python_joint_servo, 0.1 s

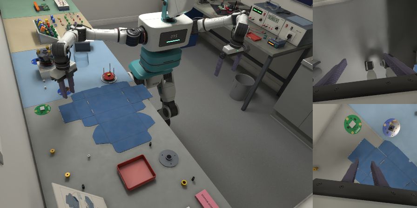R joints 77 109 -66 81 -87 102 -60, 224 -688 132, 1 1 -100, -55 84 0, 42. L joints 123 29 -103 81 -63 97 -129, 490 155 235, 0 0 -100, 0 -100 0, 128. Torso joints 295. Base. Camera 1193 -826 948, -59 44 -68, 50 86 11
right.servo_j([1.344, 1.905, -1.150, 1.418, -1.519, 1.784, -1.043])
right.gripper.move(0.042)
left.servo_j([2.138, 0.504, -1.805, 1.418, -1.092, 1.698, -2.254])
left.gripper.move(0.128)
torso.move(0.295)
base.move(0.000, 0.000, 0.000)

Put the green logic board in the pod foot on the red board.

right.servo_j([1.329, 1.901, -1.161, 1.341, -1.535, 1.763, -1.276])
